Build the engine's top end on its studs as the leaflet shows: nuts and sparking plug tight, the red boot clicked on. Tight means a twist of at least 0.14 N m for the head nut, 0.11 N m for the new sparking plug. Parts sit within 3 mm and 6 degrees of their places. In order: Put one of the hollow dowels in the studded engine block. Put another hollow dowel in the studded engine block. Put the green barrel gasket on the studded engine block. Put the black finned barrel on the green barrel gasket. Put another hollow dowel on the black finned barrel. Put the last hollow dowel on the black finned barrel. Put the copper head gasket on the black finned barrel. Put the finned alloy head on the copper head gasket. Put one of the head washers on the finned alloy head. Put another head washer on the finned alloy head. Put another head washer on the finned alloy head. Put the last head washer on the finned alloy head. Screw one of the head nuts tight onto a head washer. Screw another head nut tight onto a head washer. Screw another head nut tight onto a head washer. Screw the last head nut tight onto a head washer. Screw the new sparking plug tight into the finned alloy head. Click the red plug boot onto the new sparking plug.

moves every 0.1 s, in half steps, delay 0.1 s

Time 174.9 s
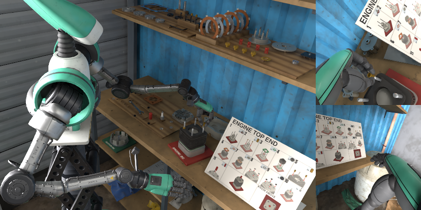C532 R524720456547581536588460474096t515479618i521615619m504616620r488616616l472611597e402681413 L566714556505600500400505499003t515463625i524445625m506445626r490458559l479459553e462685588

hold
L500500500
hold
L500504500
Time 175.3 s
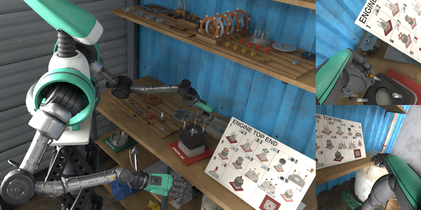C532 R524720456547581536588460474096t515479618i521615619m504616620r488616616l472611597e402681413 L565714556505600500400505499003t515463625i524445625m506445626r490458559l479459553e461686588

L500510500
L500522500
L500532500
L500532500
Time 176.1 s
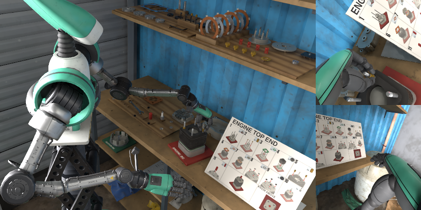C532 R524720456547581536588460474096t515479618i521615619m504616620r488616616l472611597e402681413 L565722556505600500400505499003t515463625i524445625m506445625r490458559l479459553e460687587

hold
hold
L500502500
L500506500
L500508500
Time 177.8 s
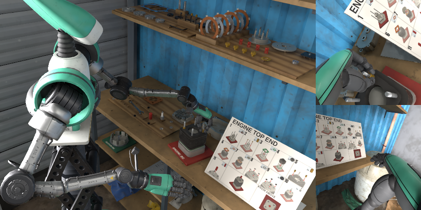C532 R524720456547581536588460474096t515479618i521615619m504616620r488616616l472611597e402681413 L566723556505600500400505499003t515464625i524445625m506446625r490458559l477459554e460687588

L498504501
L497504500t500493498r499500500
Li499504499r499500499
L499504498m500503499l501500499
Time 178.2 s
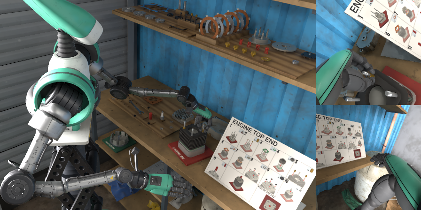C532 R524720456547581536588460474096t515479618i521615619m504616620r488616616l472611597e402681413 L565723556505600500400505499003t515463625i524445625m506445626r490458559l477459554e460687588

L500504497i499505498
Lr500499499
L502504499m500504498r500499499
L503504500
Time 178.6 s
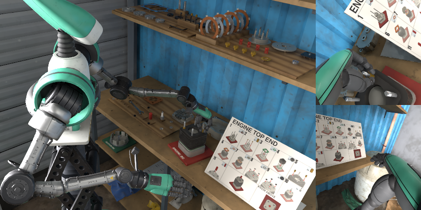C532 R524720456547581536588460474096t515479618i521615619m504616620r488616616l472611597e402681413 L565723556505600500400505499003t515463624i524445625m506445626r490458558l477459553e460687588

hold
L501504502
Lt502492498m500503499l501499499
L498504501t501495498i499503499m500502499l501500499
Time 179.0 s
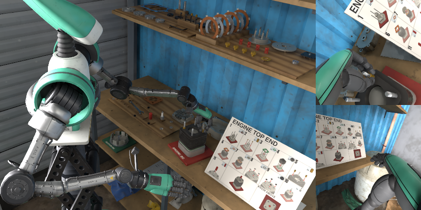C532 R524720456547581536588460474096t515479618i521615619m504616620r488616616l472611597e402681413 L566723556505600500400505499003t515463625i524446625m506445625r490458558l477459553e460686588

Lt500498500i500501500m500501500l501500500
Lt499501500i500499500m500499500l500500501
Lt499502500i500499500m500499500
Lt500503500i500498500m500498500
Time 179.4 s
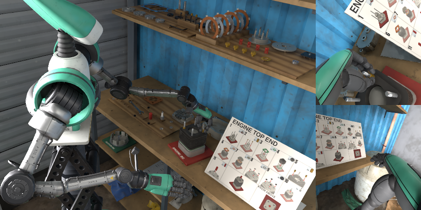C532 R524720456547581536588460474096t515479618i521615619m504616620r488616616l472611597e402681413 L566723556505600500400505499004t515464625i524444625m506444626r490458558l477459553e460687588

Lt500504500i500498500m500497500l501500500
Lt500508500i500494499m500493499r500501502l501501501
Lt500510501i500493500m500493500r500502504l502501503
Lt500508500m500495500r500501505l502501504
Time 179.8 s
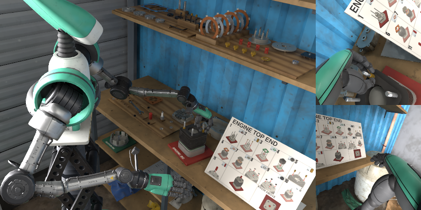C532 R524720456547581536588460474096t515479618i521615619m504616620r488616616l472611597e402681413 L566723556505600500400505499013t515467624i524440625m506439625r490458559l477460554e460687588

Lt500502500i499497500r500501505l502501504
Li499499500r500500502l501500502
L502500499t500498500r500500503l501500502
hold
hold
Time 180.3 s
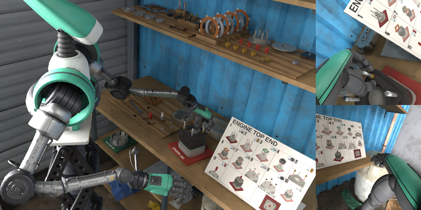C532 R524720456547581536588460474096t515479618i521615619m504616620r488616616l472611597e402681413 L565723556505600500400505499021t515471624i523435625m506436625r490459566l479461559e460687588

L500494500
L500456500
L500422500
L500436500
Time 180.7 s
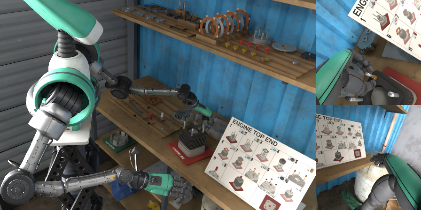C532 R524720456547581536588460474096t515479618i521615619m504616620r488616616l472611597e402681413 L566718556506600500400506499020t515471624i523435625m506436625r490459566l479461559e460686588

L500474500
hold
hold
hold
Lt500504501i500494502m500503497
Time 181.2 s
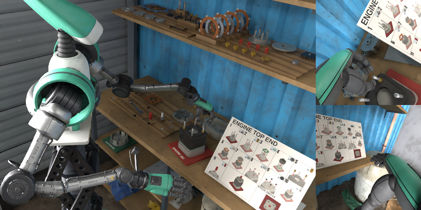C532 R524720456547581536588460474096t515479618i521615619m504616620r488616616l472611597e402681413 L565712556505600500400505499020t515471624i523435625m506436625r490459566l479461559e462685589

Lt500517503i498481503m499515485
Lt500531501i497468500m499520468
Lt500534498i494468497m500513461
Lt500524496i494479496m501505468
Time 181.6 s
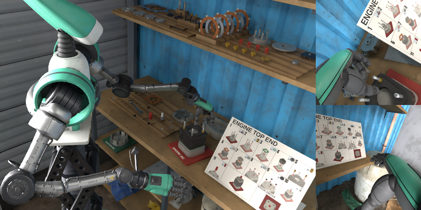C532 R524720456547581536588460474096t515479618i521615619m504616620r488616616l472611597e402681413 L565712556505600500400505499055t515500626i520404627m505456592r490459566l479461559e462685589

Li495491497m501500484
Lm501501493
Lm500500497
hold
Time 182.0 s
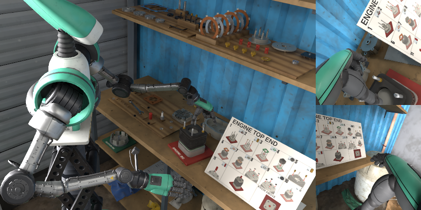C532 R524720456547581536588460474096t515479618i521615619m504616620r488616616l472611597e402681413 L565712556505600500400505499069t515511623i515398625m506456575r490459566l479461559e462685589

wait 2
L498500501t501498501i500501500
L495496510500498500500t501489501i500506500
L488490520500496500500t500485501i500510500
L477484541500494500500t500487498i500508499
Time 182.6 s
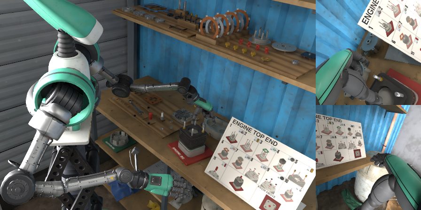C532 R524720456547581536588460474096t515479618i521615619m504616620r488616616l472611597e402681413 L565712557505600500400505498059t516504625i515404626m506456574r490459566l479461559e462685589

L462482561500490500500t500490493i500510490
L449486582500486503500t500489486i500512483
L441494597500484503500t501490485i501510484
L437504606500482503500t501490489i501509491
